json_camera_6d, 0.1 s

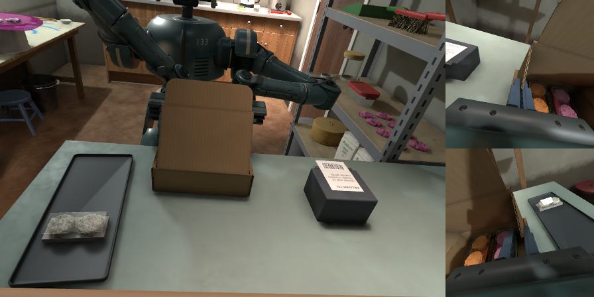R -139 -34 671, -2 82 -58, -99 -8 -7, 18. L 59 -22 689, 1 82 -58, -99 -7 -12, 2. Base. Camera 463, 11 -83 -55
{"right": {"position": [-0.139, -0.034, 0.671], "rotation": [0.104, -0.573, -0.813, -0.994, -0.079, -0.072], "gripper": 0.018}, "left": {"position": [0.059, -0.022, 0.689], "rotation": [0.144, -0.570, -0.809, -0.989, -0.075, -0.124], "gripper": 0.002}, "base": [0.000, 0.000, 0.000]}

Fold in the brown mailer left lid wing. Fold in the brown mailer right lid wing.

{"right": {"position": [-0.139, -0.047, 0.692], "rotation": [0.105, -0.571, -0.814, -0.994, -0.080, -0.072], "gripper": 0.017}, "left": {"position": [0.059, -0.020, 0.688], "rotation": [0.139, -0.567, -0.812, -0.990, -0.069, -0.121], "gripper": 0.003}, "base": [0.000, 0.000, 0.000]}
